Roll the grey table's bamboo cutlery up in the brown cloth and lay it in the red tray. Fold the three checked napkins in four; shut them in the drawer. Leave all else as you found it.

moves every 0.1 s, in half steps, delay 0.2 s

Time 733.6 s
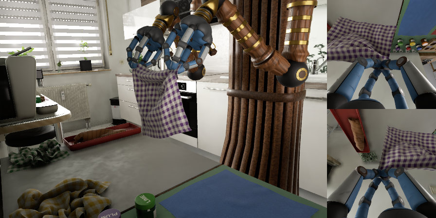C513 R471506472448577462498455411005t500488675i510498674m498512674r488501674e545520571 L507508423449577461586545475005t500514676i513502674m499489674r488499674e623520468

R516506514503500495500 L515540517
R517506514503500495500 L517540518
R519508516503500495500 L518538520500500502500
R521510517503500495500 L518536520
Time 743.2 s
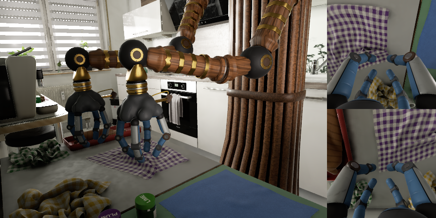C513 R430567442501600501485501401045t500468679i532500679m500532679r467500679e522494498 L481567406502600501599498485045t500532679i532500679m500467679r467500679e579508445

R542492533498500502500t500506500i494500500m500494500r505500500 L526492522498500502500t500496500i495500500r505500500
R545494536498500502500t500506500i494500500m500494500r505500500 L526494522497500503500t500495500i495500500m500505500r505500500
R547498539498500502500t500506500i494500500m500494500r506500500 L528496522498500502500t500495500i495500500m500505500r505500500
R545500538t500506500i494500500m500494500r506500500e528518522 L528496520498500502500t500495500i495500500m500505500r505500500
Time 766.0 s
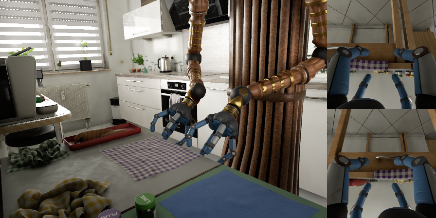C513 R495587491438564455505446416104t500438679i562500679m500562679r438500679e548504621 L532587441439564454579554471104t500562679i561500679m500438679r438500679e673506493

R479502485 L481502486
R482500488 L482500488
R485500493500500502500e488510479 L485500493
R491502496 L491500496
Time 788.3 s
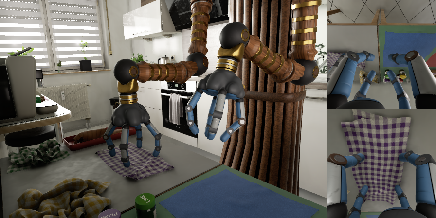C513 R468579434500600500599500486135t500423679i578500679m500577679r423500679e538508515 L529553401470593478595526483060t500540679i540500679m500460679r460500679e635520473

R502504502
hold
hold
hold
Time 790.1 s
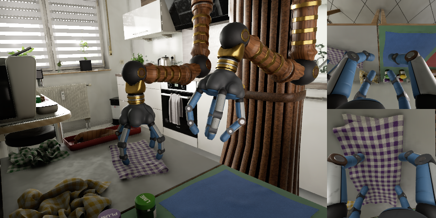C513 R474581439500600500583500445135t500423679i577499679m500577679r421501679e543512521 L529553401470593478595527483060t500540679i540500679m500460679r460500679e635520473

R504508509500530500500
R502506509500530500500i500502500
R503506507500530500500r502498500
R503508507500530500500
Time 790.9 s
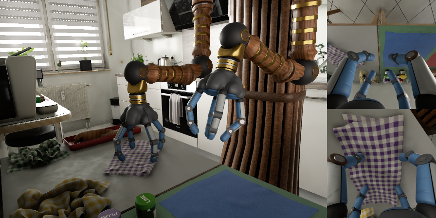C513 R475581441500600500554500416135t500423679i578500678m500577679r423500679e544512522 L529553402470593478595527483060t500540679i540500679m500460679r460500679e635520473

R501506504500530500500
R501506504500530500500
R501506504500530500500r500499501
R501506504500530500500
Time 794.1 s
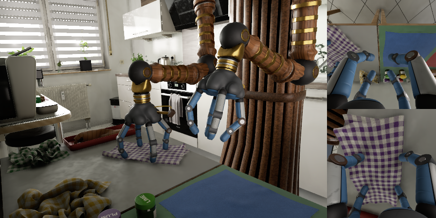C513 R478581442500600500406500465135t500423679i577501679m500577679r423500678e552512520 L529553401470593478595526483060t500540679i540500679m500460679r460500679e635520473

R512506511500530500500
R514506511500530500500i500501500
R514506511500530498500
R514506511500528498500
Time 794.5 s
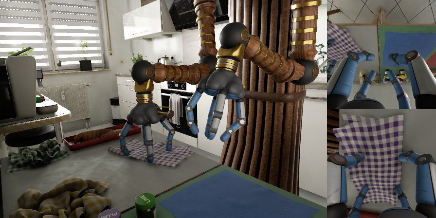C513 R480581443499600500401499487135t500423679i578500679m500577679r422500679e554512521 L529553401470593478595527483060t500540679i540500679m500460679r460500679e635520473

R514508511500524500500i499501500
R510508510500520500500
R508508510500514500500i498501500
R507508508498510500500r500498500
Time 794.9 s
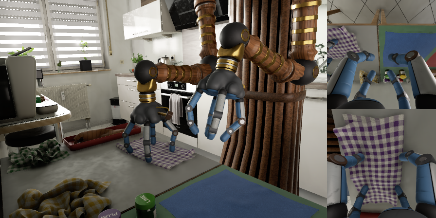C513 R483581445500600501400500507135t500423679i579500679m500577679r423500679e555513523 L529553401470593478595527483060t500540679i540500679m500460679r460500679e635520473

hold
Ri498500500
Rr499498500
hold
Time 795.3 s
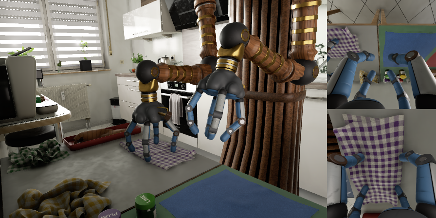C513 R484581446500600500401500515135t500423679i578501678m500578679r423500679e556513524 L529553401470593478595527483060t500540679i540500679m500460679r460500679e635520473

Rt500499500
Ri498500501
R505508507500502500500
R508508510500504500500
R512508513498506500500
R516508514498508500500t500499499i497499500
R517508516500510500500
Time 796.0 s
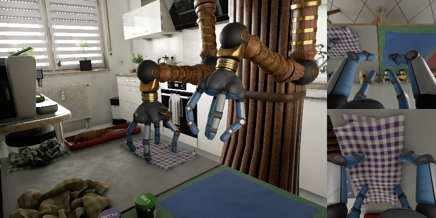C513 R485581446500600500401500517136t500423679i578501679m500578679r423500679e556514525 L529553401470593478595527483060t500540679i540500679m500460679r460500679e635520473

R517508516500508500500i498499500
R517508516498506498500r498499501
R517508516498504498500t500501501
R519508516i499499501
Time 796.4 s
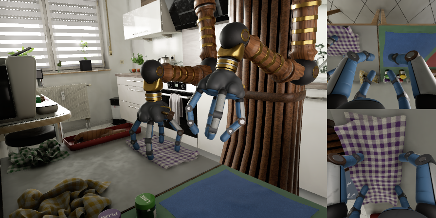C513 R488581448500600500403499523136t500422678i577500679m500578679r423500678e556515530 L529553402470593478595527483060t500540679i540500679m500460679r460500679e635520473

R519508516498502500500
R515508515r498499501
R512508513i499499500
R510508510r497499501
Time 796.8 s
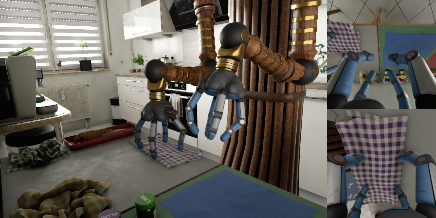C513 R492581451500600500403500524136t500423679i577500679m500578679r423500679e556517535 L529553402470593478595527483060t500540679i540500679m500460679r460500679e635520473

R507508508
Ri500499500r497498500
R503508505r496498500
hold
Ri500500499
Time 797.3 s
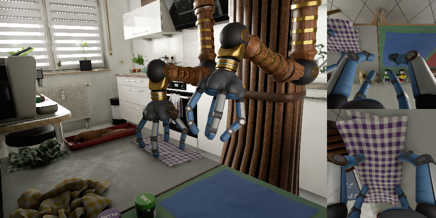C513 R493581452500600500403500525136t500423679i577500679m500578679r423500679e555517538 L529553401470593478595527483060t500540679i540500679m500460679r460500679e635520473

hold
hold
hold
R501508504498502500500
Ri500500501
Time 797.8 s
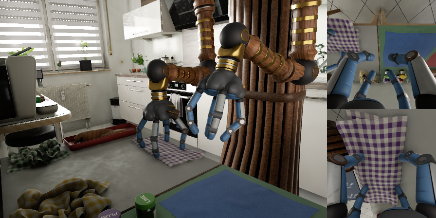C513 R493581452500600500403500525136t500423679i577500678m500578679r422500679e556517538 L529553401470593478595527483060t500540679i540500679m500460679r460500679e635520473

R503502505498500500500r497499500 L501502506498500502500
R503492505498498500500i501501501 L501504513
R501480504498496500500r499500500 L502504519498500502500
R501468504498494500500r502501500 L503506525497500503500
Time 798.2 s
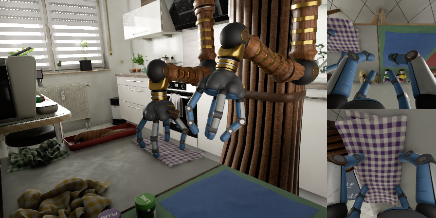C513 R493581452500600500403500525135t500423679i577500679m500578679r420499679e555518538 L529554402469592477595527482060t500540679i540500679m500460679r460500679e636520474

R501466506498490502500 L504508531497502503500
R502470509499482506500 L503510535497502503500
R501476513498474508500t500505500i495500500m500495500r504500500 L499510535497500503500t500506500i506500500m500494500r494500500
R498480518498472508500t500510500i489500500m500489500r510500500 L499510533t500512500i511500500m500489500r489500500
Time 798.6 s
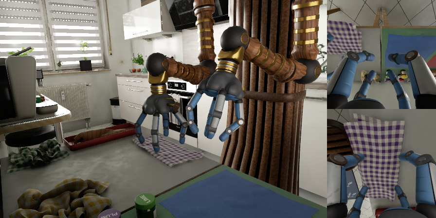C513 R493574452500600499402500520136t500423679i578500679m500578679r421500679e555518539 L530555406468592476594528482060t500540679i540500679m500460679r460500679e640519477

R497484526498472508500t500511500i489500500m500488500r512500500 L499510533498500502500t500516500i516500500m500484500r484500500
R496486530498470508500t500510500i489500500m500489500r512500500 L499510533t500516500i517500500m500483500r483500500
R493486535498470508500t500502499i496500499m500496499r503500499 L498510530500500502500
R493488535496470507500t500507499i490500499m500490499r509500499 L496510530499500504500
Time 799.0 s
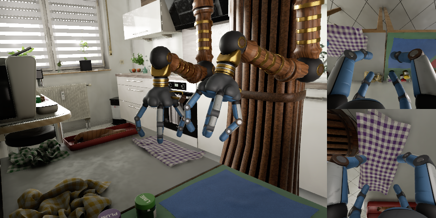C513 R492569455494600497400494499118t500432679i569500679m500569679r430500679e552519546 L530557413466591474594530481082t500551679i550500679m500450679r450500679e644518480

R492490537496470507500t500502500i497500500m500498500r503500500 L498510530
R492492539498472508500t500505500i494500500m500494500r507500500 L498510528498500502500
R494494540498472508500t500499500i502500500m500502500r500500501 L499510526
R494496538498470508500i502500500m500502500e473496541 L499510526
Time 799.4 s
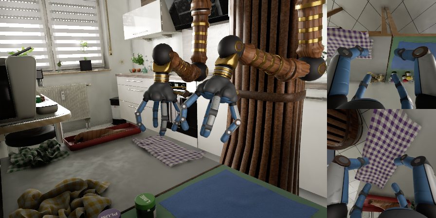C513 R490566462488599493404487475102t500439679i560500679m500560678r439500678e545520560 L529558419465590474593531481103t500562679i561500679m500438679r439500679e648517482

R495498534498470508500r498500500 L498510528500500502500
R497500532498472508500 L499510526497500503500
R500500529500472510500 L499510526
R500500529501472513500 L499510526
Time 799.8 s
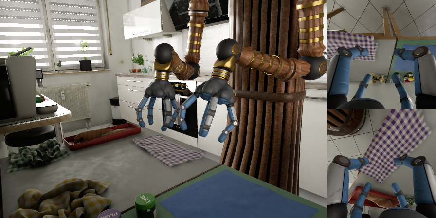C513 R489564470484598489413481454104t500438679i562500679m500561678r439500679e537518575 L528560425464589473593532481104t500562679i562500679m500438679r438500679e650516483

R502502527501472513500 L501512525500500502500
R502504527501472515500 L499512524
R502504529503472515500e466484534 L499510524
R502506529503472513500e465482531 L499510524498502502500
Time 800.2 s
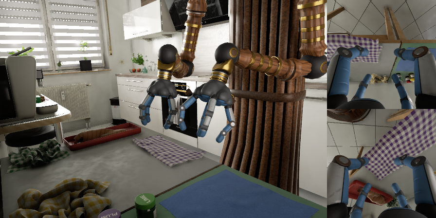C513 R489564475478596486428474436104t500438679i562500679m500562678r438500679e530515587 L528563430463588472592533481104t500562679i562500679m500438679r438500679e653515484

R502506527501472513500e469480530 L499510524
R504506528501474515500e469480530 L499510524
R506510528503474515500e468478528 L499512524500500502500
R504510528503472515500 L499512522
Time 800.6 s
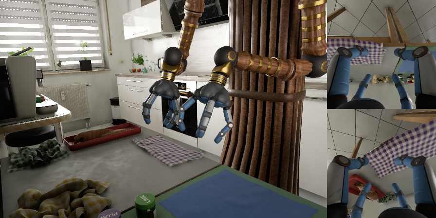C513 R489565481470594482447468421104t500438679i562500679m500562678r438500679e522509599 L527565435461588471592534480104t500562679i562500679m500438679r438500679e655515485

R504510528501472513500 L500510520498500502500
R506512528501472513500 L500510520498500502500
R507514526501474513500 L500510520
R508514522501476513500e468480514 L500510518500500502500
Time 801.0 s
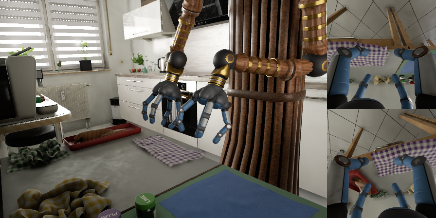C513 R490567486464590477469465412104t500438679i562500679m500562678r438500679e514502609 L527567439461587471592535479104t500562679i562500679m500438679r438500679e657514486

R506512518502482509500e472484504 L501508515
R505510513501488506500 L500506510
R502506509501492504500 L500504508
hold
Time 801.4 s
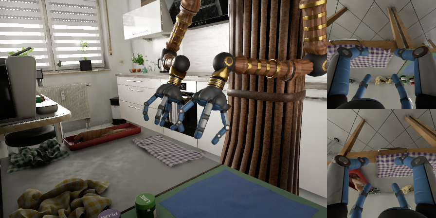C513 R491569491461587471488464407104t500438679i562500679m500562678r438500679e508496616 L527569443460586470591535479104t500562679i562500679m500438679r438500679e658514487

R501502504
R501502504
hold
R502502502498500502500 L503502503498500502500
R507502504497500503500 L507504504497500503500
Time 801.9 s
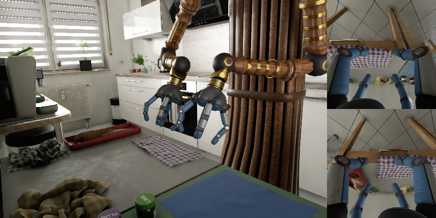C513 R492570492460587471492465407104t500438679i562500679m500562678r438500679e507495617 L527569443460586470591535479104t500562679i562500679m500438679r438500679e658513487

R511504506494500507500 L511506506494500507500
R515508507492500510500 L514508509492500510500
R519512508491500512500 L520512510491500512500
R523514509491500514500 L520514510489500514500
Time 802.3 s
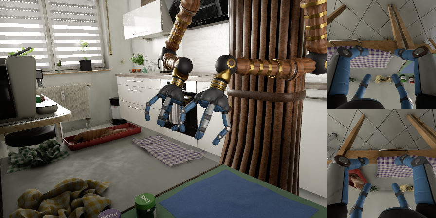C513 R493570492457584468494462408104t500438679i562500679m500562678r438500679e508495618 L528570443456584468590538478104t500562679i562500679m500438679r438500679e661512488

R519516506489500514500 L519518508489500514500
R515520505488500516500e511510496 L517522508489500514500
R511522504489500514500 L511524506489498514500
R507524506491500512500 L505524505491500514500
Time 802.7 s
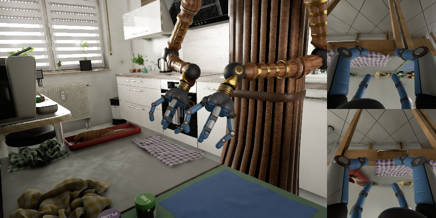C513 R497573493448576462498454411104t500438679i562500679m500562678r438500679e512495620 L532573445448576461586545475104t500562679i562500679m500438679r438500679e670508492

R503528505492498510500 L503528505492500510500
R502536502494498507500 L501536504494500507500
R500540502495500505500 L499538504495500505500e489508494
R498538502495500505500 L500538500495500505500
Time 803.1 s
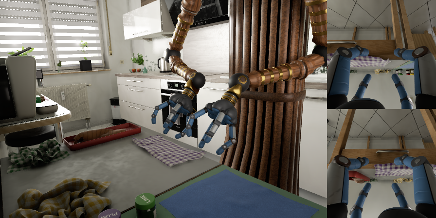C513 R498579493442568456504448415104t500438679i562500679m500562678r438500679e515497620 L533579445442568456581551472104t500562679i562500679m500438679r438500679e674505497

R498532502497500505500e502514480 L498532500497500505500
R496522499497500503500 L496522499497500505500
R489514494498500502500 L489512494
R480508488 L481506486
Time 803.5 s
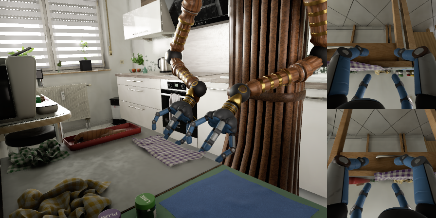C513 R497585492439565454505446416104t500438679i562500679m500562678r438500679e517498619 L533586445439565454579554471104t500562679i562500679m500438679r438500679e673505497

R475504484 L475504482
R473502482 L475504484
R477500485 L474502486
R480500488e492508478 L480500488
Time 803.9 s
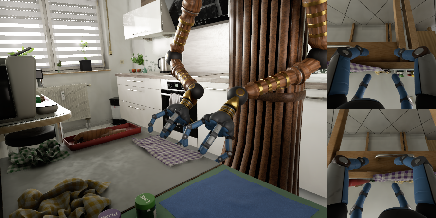C513 R492587488439564454505446416104t500438679i562500679m500562678r438500679e517500616 L527587440439564454579554470104t500562679i562500679m500438679r438500679e668508495

R484502490e492508480 L484500490
R487502495e495508483 L489502496
R494502499 L495500497
L498500500
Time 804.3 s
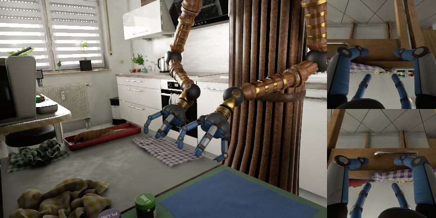C513 R488587486439564454505446416104t500438679i562500679m500562678r438500679e516501614 L523587438439564454579554470104t500562679i562500679m500438679r438500679e665510492

R500500502
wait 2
R502500502t500501500i499500500m500499500r501500500 L502500502t500499500i498500500m500502500r502500500
R503498503t500504499i494500499m500494499r506500499 L503496505t500495499i493500499m500507499r508500499
R503496505t500502500i498500500m500498500r502500500 L503496505t500495500i495500500m500505500r505500500
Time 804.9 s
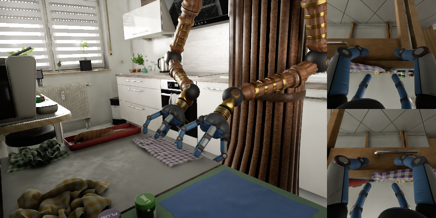C513 R488586485439564454505446416104t500438679i562500679m500561678r438500679e516501614 L523587437439564454579554470104t500562679i562500679m500438679r439500679e664510492

R503496505t500504500i496500500m500496500r504500500 L503496505t500498500m500502500r503500500
R503496505t500504501i496500501m500497501r504500501 L503496505t500494500i492500499m500508499r508500499
R503496505m500496500 L503496505t500496500i496500500m500504500r504500500
R503496505t500504500i495500500m500496500r505500500 L503496505t500496500i496500500m500504500r504500500
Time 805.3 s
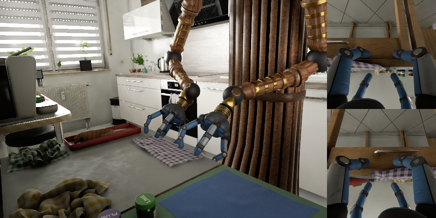C513 R488586485439564454505446416096t500442678i558500678m500558678r442500679e516500614 L523585438439564454579554470094t500557679i556500679m500443678r444500679e665510492

R503498505t500505500i495500500m500495500r505500500 L503496505t500499500
R503498505t500505500i495500500r505500500 L503498505t500495499i492500499m500507499r508500499
R503496505t500505500i495500500m500496500r505500500 L503498505t500496500i496500500m500503500r504500500
R503496505t500505500i495500500m500496500r505500500 L503496505i496500501m500503501r504500501
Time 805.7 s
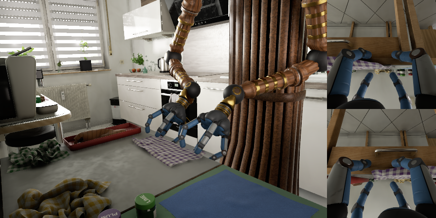C513 R489584486439564454505446416084t500449679i551500679m500552679r449500679e516500615 L524584438439564454579554470083t500552678i550500678m500449678r450500678e666510493

R503496505t500505500i495500500m500496500r505500500 L503496505t500497501i497500501m500503501r503500501
R503498505t500505500i495500500m500496500r505500500 L503498505t500496500i496500500r504500500
R503498505t500505500i495500500m500496500r505500500 L503498505t500496500i495500500m500505500r506500500
R503498503t500505500i495500500m500496500r505500500 Lt500496500i495500500m500505500
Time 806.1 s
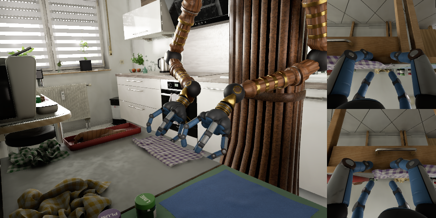C513 R489583487439564454505446416074t500454679i546500679m500548678r454500679e516500616 L525583439439564454579554470075t500548679i546500679m500453679r455500679e667509493

R503498503t500505500i495500500m500496500r505500500 L503498505t500496500i495500500m500505500r505500500
R503500505t500505500i495500500m500496500r505500500 Lt500496500i495500500m500505500r504500500
R503500505t500505500i495500500m500494500r505500500 L503498505t500496500i495500500m500505500r505500500
R503498505t500504500i495500500m500496500r505500500 Lt500496500i495500500m500505500r505500500
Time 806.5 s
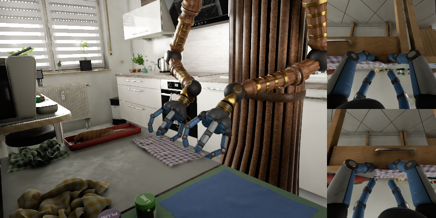C513 R490582487439564454505446416063t500461679i540500679m500543678r460500679e516499616 L525583439439564454579554470064t500542679i540500679m500458679r460500679e667509493

R503498505t500505500i495500500m500494500r505500500 L501498504t500496500i495500500m500505500r505500500
R503500505i495500500r505500500 L502498502t500496500i495500500m500505500r504500500
R503500505t500505500i495500500m500494500r506500500 L503498503t500496500i495500500m500505500r505500500
R503498505i495500500 L503498505t500496500i496500500m500505500r505500500
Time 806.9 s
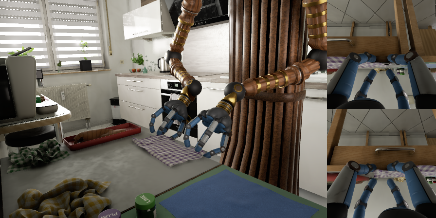C513 R491582487439564454505446416051t500467679i534500679m500537679r466500679e516499617 L525582439439564454579554470053t500537679i534500679m500464679r466500679e668509493

Rt500505500i494500500m500496500r506500500 L503500505t500496500i494500500m500505500r506500500
R503500505m500496500 L503500505t500496500m500505500
R505500505t500505500i494500500m500496500r506500500 L503500505t500496501i494500500m500505500r506500500
Rt500504500m500496500 Lt500496501m500505500
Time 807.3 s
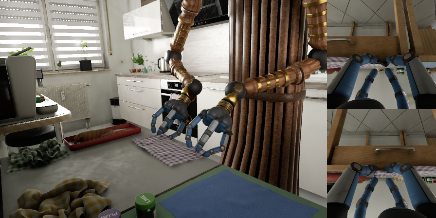C513 R491581488439564454505446416039t500473679i528500679m500531679r473500679e516499617 L526581440439564454579554470041t500531679i528500679m500471679r473500679e669508494

R503500505t500505500i494500499m500495500r505500499 L503502505t500495500i495500500m500505500r505500500
R503500505t500504500 L503500505t500494500m500506500
R503502505t500505500i495500500m500493500r505500500e494504489 L503500505t500494500i494500500m500506500r505500500
R503502505m500495500e494504489 Lt500494500m500505500
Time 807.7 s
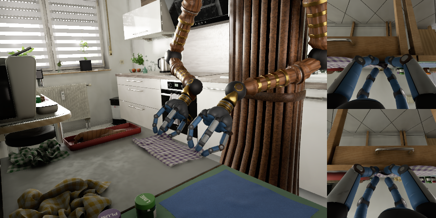C513 R492581488439564454505445416029t500478679i522500679m500526679r478500679e516499618 L526581440439564454579554470029t500525679i522500679m500477679r478500679e669508494

R503502505t500505500i495500500m500495500r505500500e498506489 L503502505t500494499i494500499m500506499r506500499
R503502505m500495500r504500500e500506490 Lt500494499
R503502505t500505500i494500500m500495500r506500500 L503502505t500496498i494500497m500506497r506500497
R503502505t500504500m500495500 L503502505t500493496i488500494m500512494r512500494
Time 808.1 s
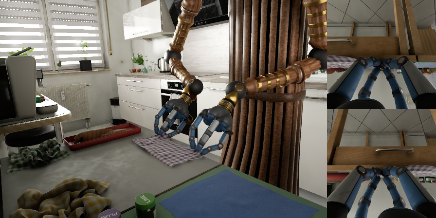C513 R492581489439564454505446416019t500483679i517500679m500521679r482500679e515498617 L527581440439564454579554470016t500519679i517500679m500483679r483500679e669508494

R503502505t500505500i495500500m500494500r506500500 Lt500489494i483500490m500517490r517500490
R503502505t500506499i494500499m500494499r507500499 L501502504t500491495
Rt500507499i493500499m500493499r508500499 L503502505
R501502504t500503498i492500499m501492499r510499500
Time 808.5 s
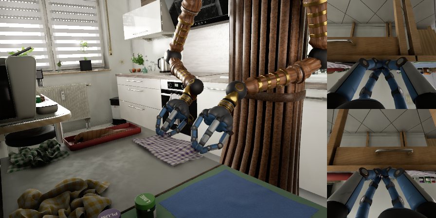C513 R493581489439564454505446416011t500486680i514500680m500516680r486500681e516498618 L527581441439564454579554470005t500514677i511501676m498489676r488499677e670508494

Ri496500498m501494499r504499498
Rt500511495i488500493m501489494r513499492
Rt500516493i482500489m501483489r519499487
Rt500519491i477499486m501477486r523499485
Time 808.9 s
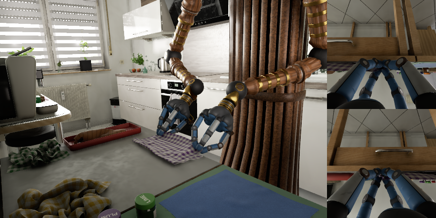C513 R493581489439564454505446416009t500487681i512501681m499515682r489501682e516498618 L528581441439564454579554470005t500514677i509502675m498488676r488499676e670507495

Rm501477486
Rt500517490i477498486
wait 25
R498496500 L500496502
R496488499502500498500 L498490500500500498500
R495482497505500495500 L497482497503500495500
